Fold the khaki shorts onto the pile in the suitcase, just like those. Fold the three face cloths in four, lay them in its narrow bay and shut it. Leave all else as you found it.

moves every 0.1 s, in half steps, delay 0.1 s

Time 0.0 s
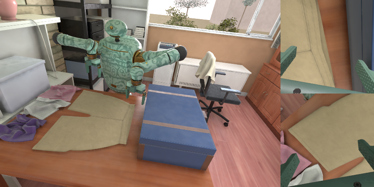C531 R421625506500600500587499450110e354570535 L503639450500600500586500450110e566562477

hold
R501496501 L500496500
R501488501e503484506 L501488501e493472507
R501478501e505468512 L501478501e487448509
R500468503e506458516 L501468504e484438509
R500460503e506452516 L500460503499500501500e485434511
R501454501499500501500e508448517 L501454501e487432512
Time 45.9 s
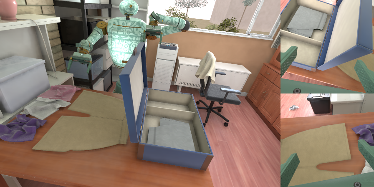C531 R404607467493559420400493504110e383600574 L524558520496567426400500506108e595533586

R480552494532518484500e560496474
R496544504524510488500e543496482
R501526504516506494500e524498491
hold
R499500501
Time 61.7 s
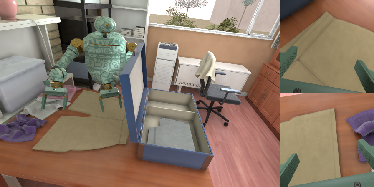C531 R382649421501574433400500498110e343631513 L467649434528575440410500457108e480641525

B523495504
B522495503
B520495502
B520494503
B519495503
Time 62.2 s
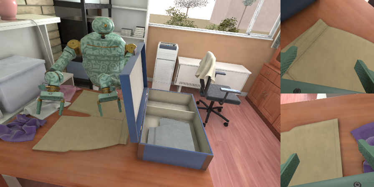C531 R382649410502574433400500497110e342631503 L467649424529575440410500456108e479641516

B518495503
B516496502
B515496502
B513497502
B512497502
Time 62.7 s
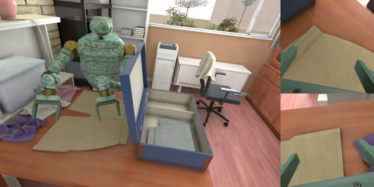C531 R382649399502574433400500496110e342631491 L467649414530575440410500456108e478641506

B510497501
B508498501
B506498501
B505499501
hold
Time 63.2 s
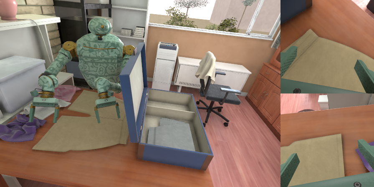C531 R382649395503574433400500496110e341631487 L467649410530575441411500455108e478641502

hold
hold
hold
hold
hold
hold
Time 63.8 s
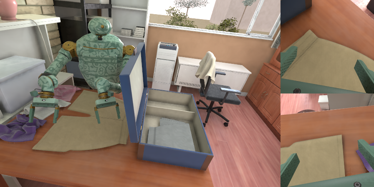C531 R382649394503574433400500496110e341631487 L467649409530575441411500455108e478641502

R499506496500500500493 L507504496501500501496
R498514486503502500473 L515512489504498502475
R498528472506502500500 L531524477508496503500
R497540462506504500474 L542534469511496506475
R493550457506504500500 L549542465511496506500
R494552459506504500492 L548544466511496506492
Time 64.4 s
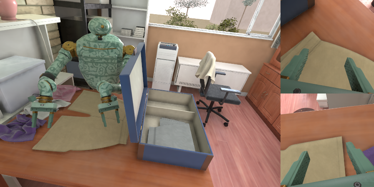C531 R382655389501576436400500497056e345630485 L473654405529579445412500453057e481638499

R496550463506504500500 L541542470510496505500
R495544469 L535540476507498504500
R497538479501502501500 L523538484503498503500
R498536486 L516534488501500501500
R499532490 L512530492
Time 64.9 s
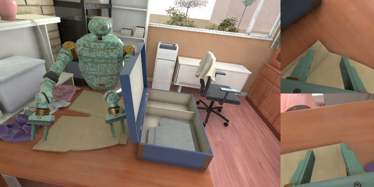C531 R381669379499579439400499500048e356626480 L483667397528584453413501450049e485629494

R499526493500500500497 L510526493500500500497
R499518496500500500497 L506518497
R500510497 L501510499
L500504500
hold
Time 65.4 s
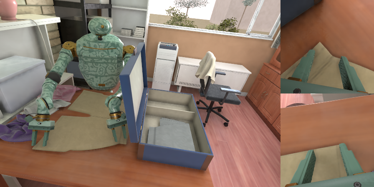C531 R381674378499579439400499500045e359625480 L485672396527584453413501450046e485628493

L501498501
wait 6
R500498503
hold
hold
hold
L499500501
R500502500 L499502501
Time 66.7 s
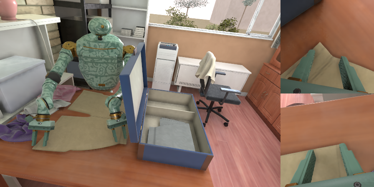C531 R381674378499579439400499500045e358626480 L485672396527584453413501450046e485628493

R500504500 L500504503
R500506500 L501506501
R499506501 L501506501
R499506501 L500504500
R499504501 L499504501
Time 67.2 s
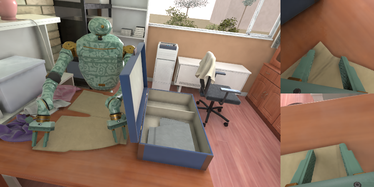C531 R381676378499579439400499500045e359626480 L485674396527584453413501450046e485629493

R501504501 L499504501
R501506501 L500506503
R501506501 L500506503
L501504501
L500502500
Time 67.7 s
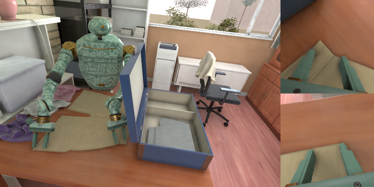C531 R381677378499579439400499500046e360626480 L485676396528584453413501450046e485629493

R500500500
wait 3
R500502500
L501504501
R501504501
hold
R500504500 L500506500
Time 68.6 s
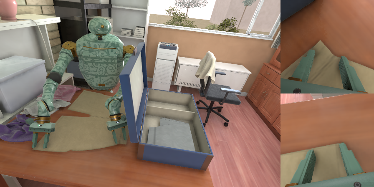C531 R381678378499579439400499500046e360626480 L485676396528584453413501451046e485629493

R500506500
hold
hold
R500506500501500499495 L500506500501500501494
hold
hold
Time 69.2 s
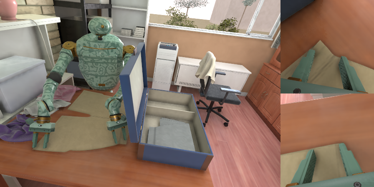C531 R381678378499579439400499500041e360626480 L485676396528584453413501451040e485628493

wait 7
R500508500
hold
R500506500
L499506501
hold
hold
hold
hold
L500508500
hold
L500506500
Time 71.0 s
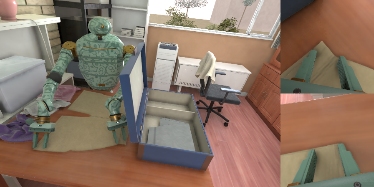C531 R381678378499579439400499500041e360625480 L485676396528584453413501451040e485628493

R500508500
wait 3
R499506501
hold
hold
R500508500
hold
hold
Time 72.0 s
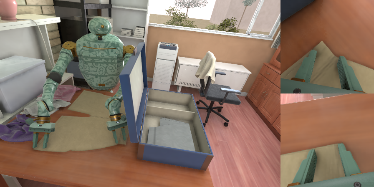C531 R381678378499579439400499500041e360626480 L485676396528584453413501451040e485628493

R500506500
L500508500
hold
hold
L500506500
R500508500
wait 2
R499506501
L500508500
hold
R500508500
L500506500
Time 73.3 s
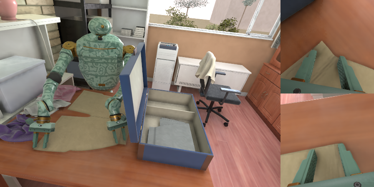C531 R381678378500579439400499500041e360626480 L485676396528584453413501450040e485628493

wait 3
R499506501
hold
hold
R500508500500500500494 L500508500499500501495
hold
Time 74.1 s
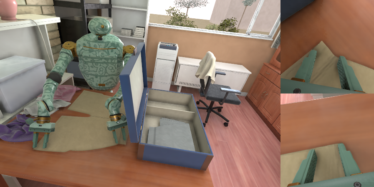C531 R381678378500579439400499500041e360626480 L485676396528584453413501451040e485629493

L499506501501500501497
hold
R499506501503500500494 L500508500501500501496
hold
L500506500
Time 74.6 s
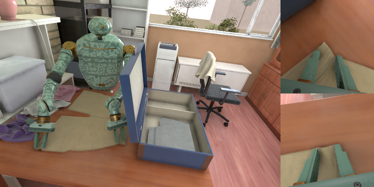C531 R381678378499579439400499500029e360626480 L485676396528584453413501451029e485628493

R500508500
R499508501500500500494 L500506500501500501494
hold
R499506501 L500508500
R499508501503502500500
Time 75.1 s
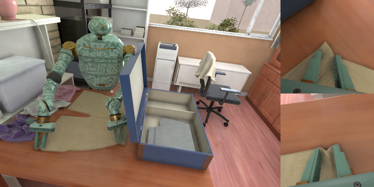C531 R381678378500579438400499500023e360626480 L485676396528584453413501451023e485628493

R499508501503502500494 L500506500500500500494
hold
R499508501501500501497
hold
R499508501501500499496 L500508500500500503494
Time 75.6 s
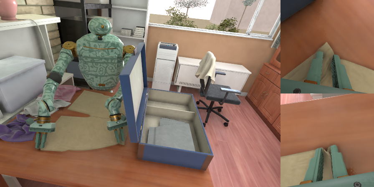C531 R381678378499579439400499500016e360626480 L485676396528584453413501451018e485628493

hold
hold
R497508500501500501500 L500506500
R497508500501500501495 L500506500501500499496
L500508500
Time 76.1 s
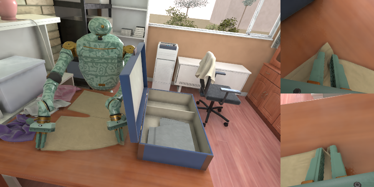C531 R381678378500579439400499500009e360626480 L485676396527584453413501451006e485629493

hold
R497506500
R497506500501500501495 L500506500501500501495
R497508500501500501495
hold
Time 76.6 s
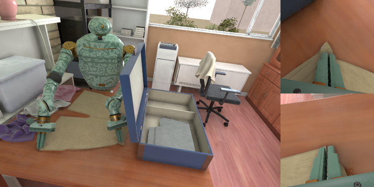C531 R381678378500579439400499500004e360626480 L485676396527584453413501451002e485628493

L501508501
hold
R496506501503502500490
L501506501
R497508500
R497508500500500500500
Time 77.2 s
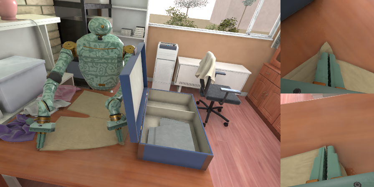C531 R381678378500580439400500500004e360625480 L485676396527584453413500451002e485629493

L501508501
hold
hold
R497500503 L501502501
R498490504 L500496503
R501474507500500503500 L500486506
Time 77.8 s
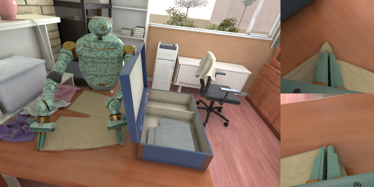C531 R381677378500579439400500500003e359626480 L485675396527584453413501451002e485629493

R502456511 L498474510500498497500
R502446517499500501500 L497464511500498494500
R505442520497500500500 L495464513502498493500
R505444523496500501500 L495466513502498490500
R505444526494498500500 L495468513500496489500
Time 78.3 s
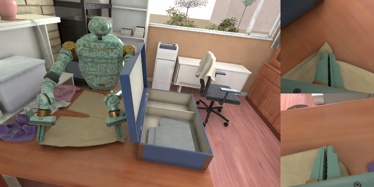C531 R382665381499578438400499500003e352628482 L484668398531583454414504450002e485631494

R502444526494498500500 L495468513500496489500
R501452521494498500500 L495472513500498492500
R501464516 L497480508500498494500
R501476510499500501500 L498488507502498496500
R501488504
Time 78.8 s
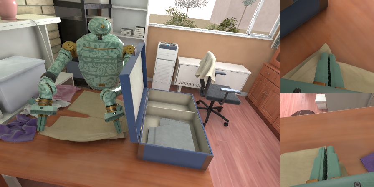C531 R383654386500576435400499499003e347629483 L483662401538581455415511448002e483631495

hold
L500498500499500499500
L500498500
R500498503
hold
